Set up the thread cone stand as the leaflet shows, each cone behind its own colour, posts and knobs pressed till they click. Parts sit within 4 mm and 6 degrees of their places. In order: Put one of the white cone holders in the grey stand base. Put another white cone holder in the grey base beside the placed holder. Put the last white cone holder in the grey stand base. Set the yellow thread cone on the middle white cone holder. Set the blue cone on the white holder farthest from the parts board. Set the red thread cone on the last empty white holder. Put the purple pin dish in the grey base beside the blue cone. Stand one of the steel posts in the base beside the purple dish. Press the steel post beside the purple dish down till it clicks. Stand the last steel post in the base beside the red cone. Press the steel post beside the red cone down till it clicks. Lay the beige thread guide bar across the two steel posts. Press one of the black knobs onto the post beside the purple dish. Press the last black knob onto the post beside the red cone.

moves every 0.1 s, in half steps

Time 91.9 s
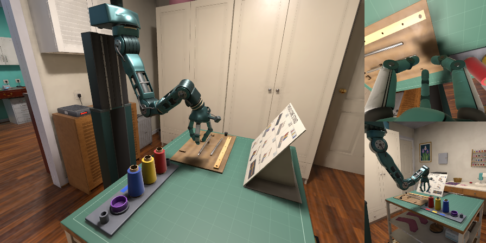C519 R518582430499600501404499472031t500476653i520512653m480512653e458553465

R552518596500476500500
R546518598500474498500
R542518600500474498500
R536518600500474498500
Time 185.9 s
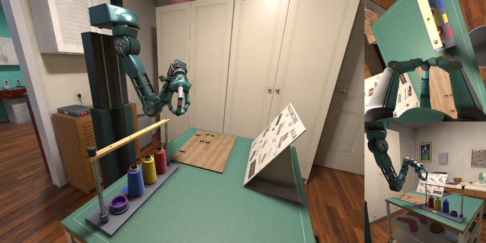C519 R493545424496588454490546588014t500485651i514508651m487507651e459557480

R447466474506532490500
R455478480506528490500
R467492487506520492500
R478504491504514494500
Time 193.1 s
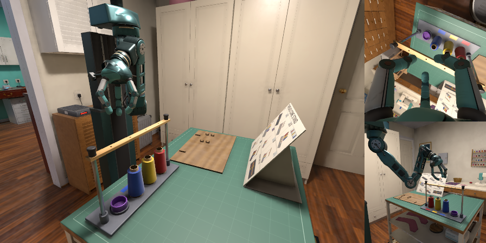C519 R448534383507593463564524573044t500470653i526515653m474515652e446545443

hold
hold
hold
hold
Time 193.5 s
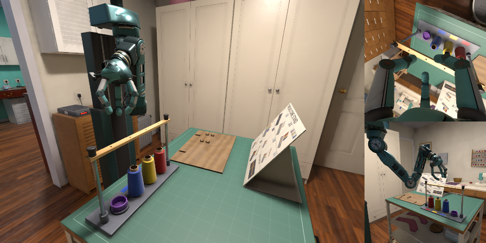C519 R448534383507593463564524573044t500470653i526515653m474515652e446545443

done
